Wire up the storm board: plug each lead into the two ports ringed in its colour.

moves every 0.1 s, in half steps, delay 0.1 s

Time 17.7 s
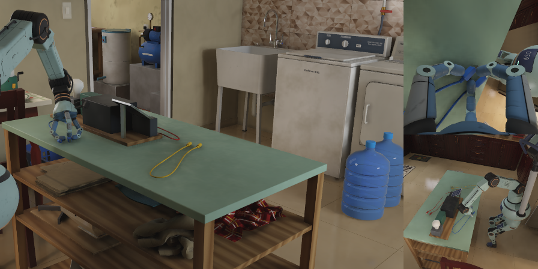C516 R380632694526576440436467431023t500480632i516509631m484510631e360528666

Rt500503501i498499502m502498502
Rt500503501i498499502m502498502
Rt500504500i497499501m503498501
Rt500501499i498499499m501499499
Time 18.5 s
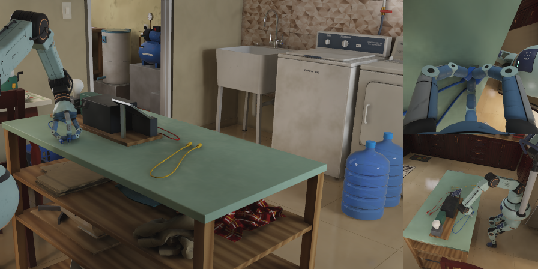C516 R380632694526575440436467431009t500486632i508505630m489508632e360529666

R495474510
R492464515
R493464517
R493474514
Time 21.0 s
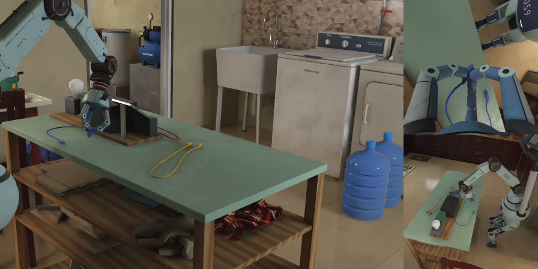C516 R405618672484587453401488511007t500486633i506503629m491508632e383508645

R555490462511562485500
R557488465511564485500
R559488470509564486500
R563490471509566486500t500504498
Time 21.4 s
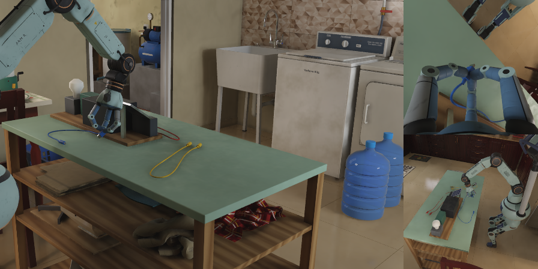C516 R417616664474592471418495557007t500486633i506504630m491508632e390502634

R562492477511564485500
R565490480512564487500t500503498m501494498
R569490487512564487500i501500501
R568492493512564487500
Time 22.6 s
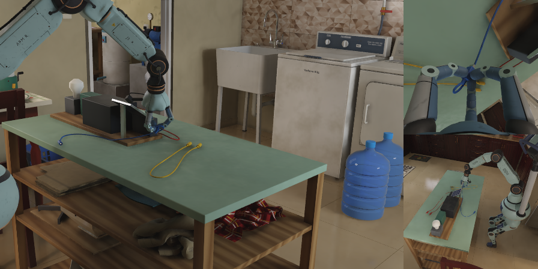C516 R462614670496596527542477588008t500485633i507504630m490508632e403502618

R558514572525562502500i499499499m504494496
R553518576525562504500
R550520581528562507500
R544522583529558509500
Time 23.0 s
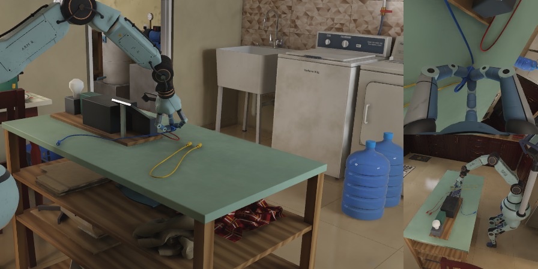C516 R477617688513589543581465547007t500486633i506503629m490508632e408510623

R543524585529556509500
R543526588529554509500
R537530584527542506500
R532532578523526501500
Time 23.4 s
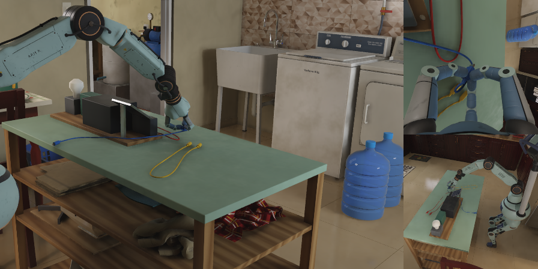C516 R488622706527581552594467502007t500486633i506503629m490508632e411521630

R526534565516514500500
R515532548509504498500
R508528530
R505524514i500500501m502494497
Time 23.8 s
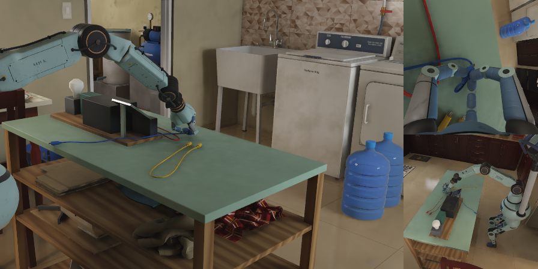C516 R493628718532576556594468490007t500486633i506503629m490508632e414535637

R502516506t500503498i502501502m500495499
R500510503
R500506503m501495498
Rt500502499i502501501m501497498
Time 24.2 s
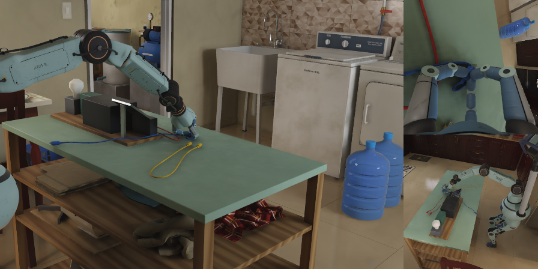C516 R494632719532575557594467490008t500486633i507504630m489507633e415539638

Ri501501501m502497498
Rm503496498
R500500500m502497498
Ri500500499
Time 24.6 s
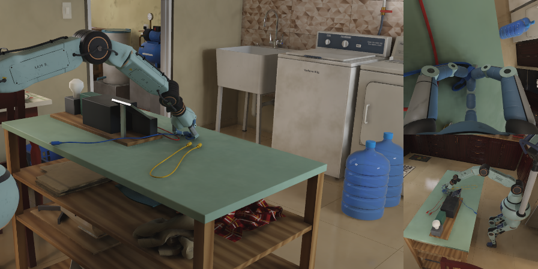C516 R494632720532575557594467490009t500485633i508505631m489507633e415540638

Rt500503499i500499500m503497498
hold
hold
Ri499500500
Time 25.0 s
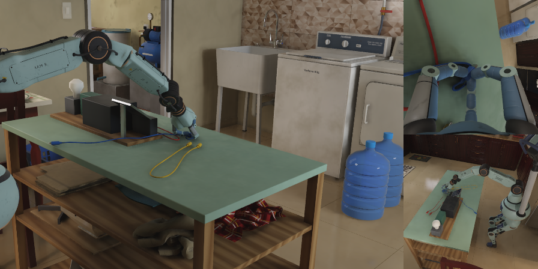C516 R494632720532575557594467490009t500486633i509504631m489508633e415540638

hold
Rt500503498i498500499m504496497
Rm503497497
Rt500501499i500499500m501499499
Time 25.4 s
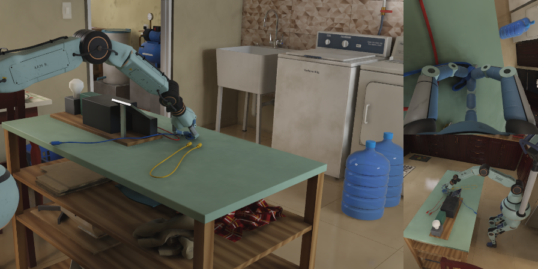C516 R494632720532575557594467490009t500486633i508505631m489508633e415540638

Rt500499500i502500500m499500500
Rt500496500i504501500m497502500
Rt500494500i505503500m495503500
Rt500490500i510506502m491504500
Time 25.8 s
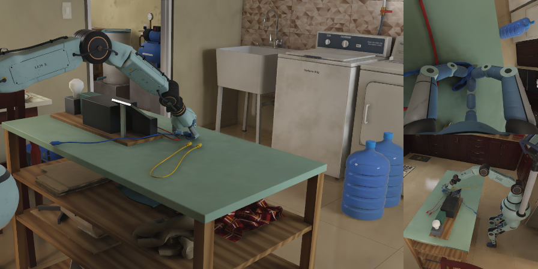C516 R494632720532575557594467490013t500483633i510505630m488509633e415540638

Rt500494500i509506502
hold
hold
hold
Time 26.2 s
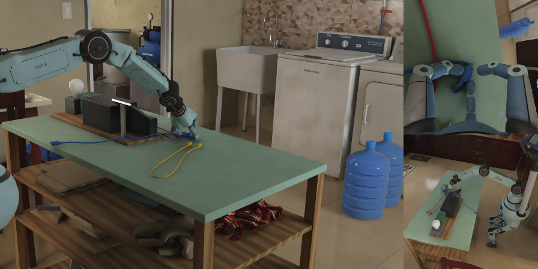C516 R494632720532575557594467490030t500477633i519511632m480512633e415540638

hold
R500494500
R499488499m500499500
R496478496497500503500
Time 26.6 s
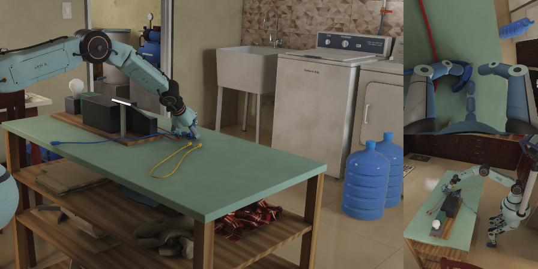C516 R494632720532575557594467490031t500476633i520511632m479512633e415539638

R492470488493500504500
R487464479488500508500
R483462472484500509500
R487472474485500508500
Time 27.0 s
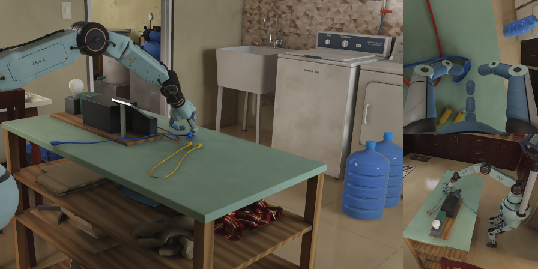C516 R491625716529580552595471492031t500476633i520511632m479512633e413533637

R491482481490500506500
R495492488493500504500
R499496496
hold
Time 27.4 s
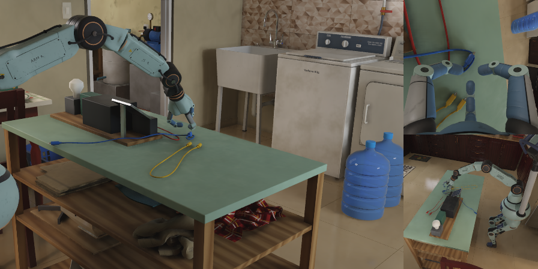C516 R489621712526585546596473494031t500476633i520511632m479512633e412529635

hold
hold
R497486500499496499500t500502499i499499499m502499499
R493466498498490494500t500504498i496498498m505498497
R486442496496482490500t500501499i499499499m502500499
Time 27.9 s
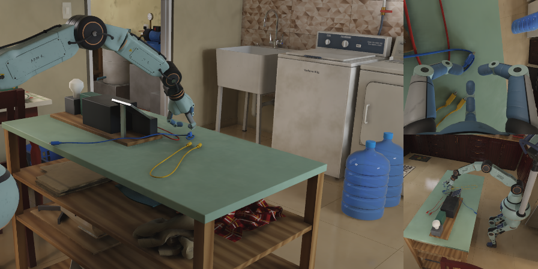C516 R489620712526585546596473496031t500477633i520511632m480511633e412528635

R478424496495474488500t500502499i497498499m503498499
R464406492492466485500t500499501i500500501m499500501
R447398488490460485500t500502500i498499500m502498500
R430402484490458485500t500501501i500500501m500500501
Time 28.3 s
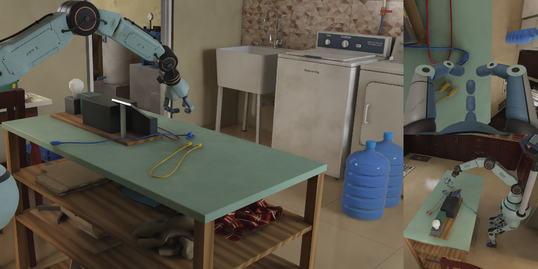C516 R484604711525584548592464515024t500479631i517510631m483510631e406516632

R416412481489456488500t500501500i498499500m502499500
R405430477486454491500i501501501m499501501
R398444475488454492500t500500501
R390456475488452492500
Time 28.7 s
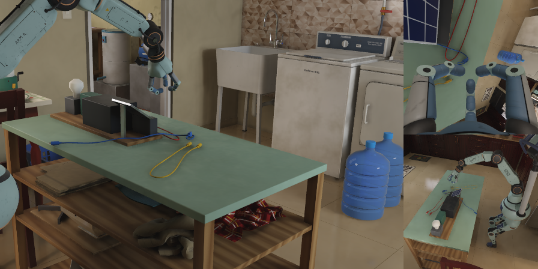C516 R466585707518586548578458547023t500480632i516509632m484509632e394498624

R385468473488450495500
R380480473486446496500
R380492473487446498500
R380504473487446501500
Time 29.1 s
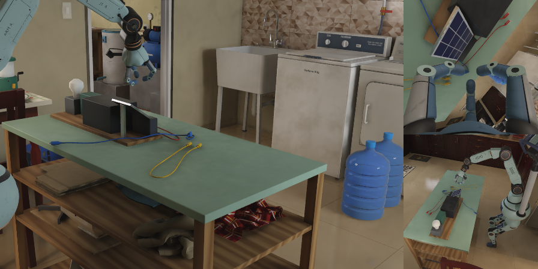C516 R444577702507589546556459572025t500480633i517510632m483510632e381487617

R381514471489444502500
R381526474488442505500
R385538476487442506500
R391552476488442508500
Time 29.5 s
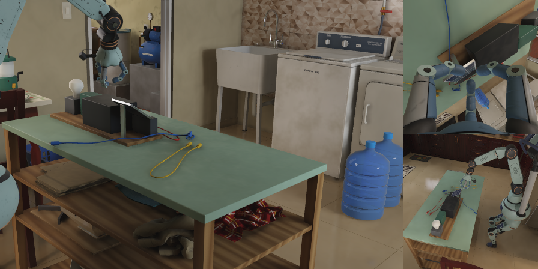C516 R418579695491592538521465591025t500480633i517510632m482510632e373482612

R395562478488442511500
R405574480486442515500
R417586482486442518500
R434596489487446519500
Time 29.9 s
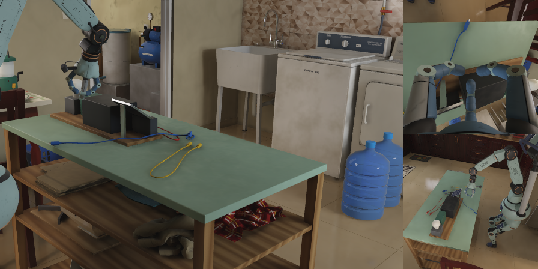C516 R391593689469593518477474594025t500480633i517510632m482510632e373484618

R445602492489450521500
R461596492492460518500
R473586494495468515500
R485564495496476511500
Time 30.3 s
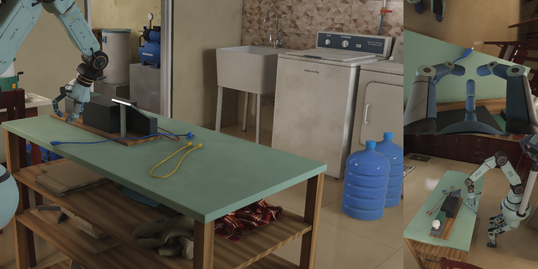C516 R379612686455589498449476583025t500480633i517510632m482510632e379497635

R492542497497486508500
R496520498498494504500
hold
R500500500
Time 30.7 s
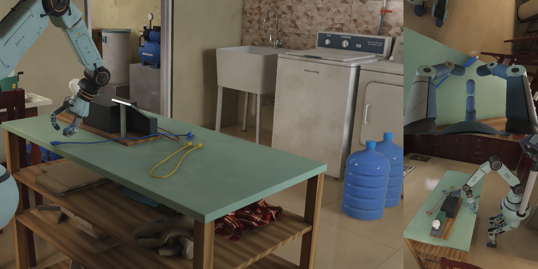C516 R376624685448585487439474575025t500480633i517510632m482510632e382505642

hold
hold
R494508500
R486516499500502500500
R478526496500504500500
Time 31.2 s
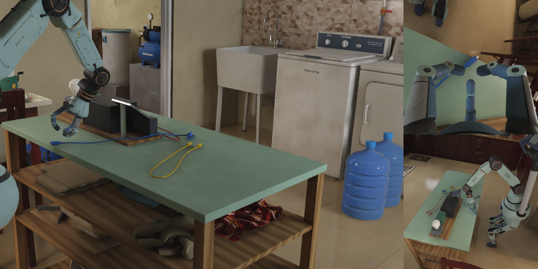C516 R375625685449585488439474575025t500480633i517510632m482510632e382505642

R472532495
R476532497500502500500
R482528497500502500500
R490520498
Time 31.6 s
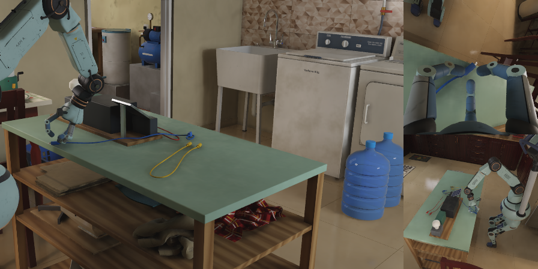C516 R370630684448585488440474576025t500480633i517510632m482510632e382508645

R496510498
hold
hold
Rm500499500
Rt500505500i496498500m504497500
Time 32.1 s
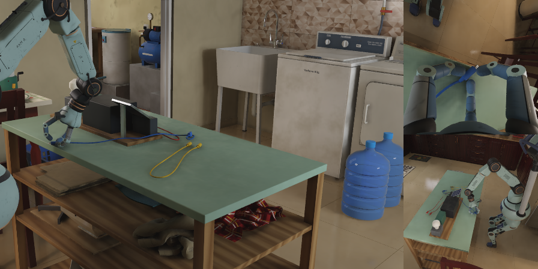C516 R369634684449585489441474576024t500481632i517510632m483510632e381509646

hold
Ri496497500m504498500
Rt500504500i496497500m504498500
Rt500499500i500499500m501500500
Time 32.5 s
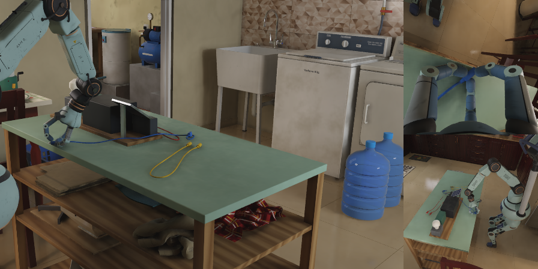C516 R369634684449585489441474576017t500485632i514509632m486508632e381509646

Rt500501498i497499498m502498498
Rt500502498i496498497m503498497
Ri495498498m503497498
R501498501t500503499i497499499
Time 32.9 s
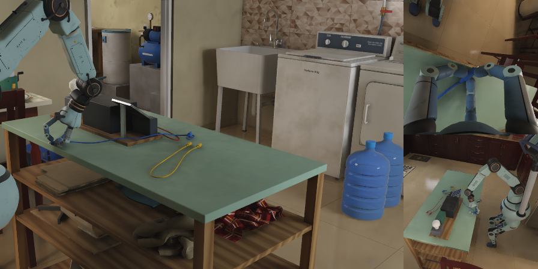C516 R369634684448585489441474576013t500485632i513507631m488507632e382509646

R503492500i499499501m503497498
R507480502t500504498m504496497
R514468504t500503498
R518464503
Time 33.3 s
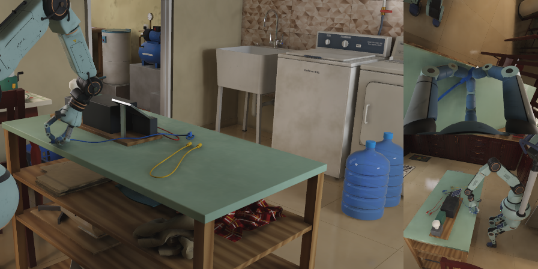C516 R369632684448585489441474576011t500486632i510506631m488507632e381508645

R518468503
R513478502
R505490503
R501498501
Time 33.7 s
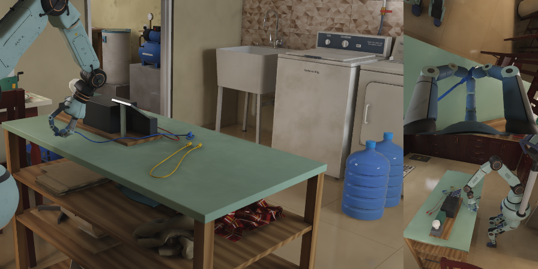C516 R373625685448585489441474576011t500486632i511506631m488507632e381504642

hold
hold
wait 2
R510500491i500501501m503495497
R525500480
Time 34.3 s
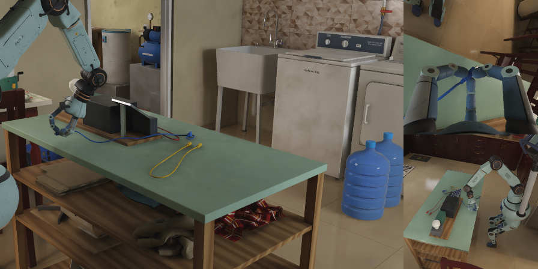C516 R373625685448585489441474576011t500486632i511506631m488507632e381504642

R543502467500496500500
R556502458500494500500
R564502451500494500500
R568502448500494500500
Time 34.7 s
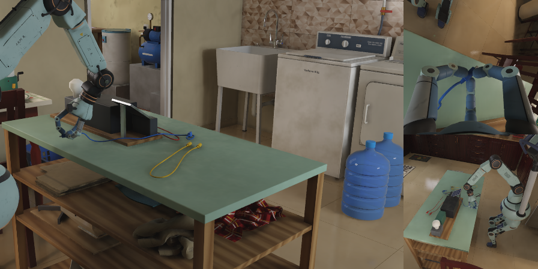C516 R382625678448585488439474575012t500486632i511507632m487507632e386504639

R570502446500494500500
R571502448499494499500
R573502449499492499500
R574502454499492499500t500504497i500499500m505495496
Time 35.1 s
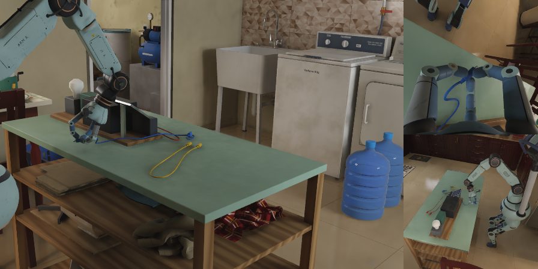C516 R395625668448585486436473572012t500486632i511507632m487507632e393505634

R575502458500492500500t500505497i499499499m505494496
R576504459500492500500
R580504467499492499500t500504497i500499500
R584502474499492499500t500504498i501500501m504495496
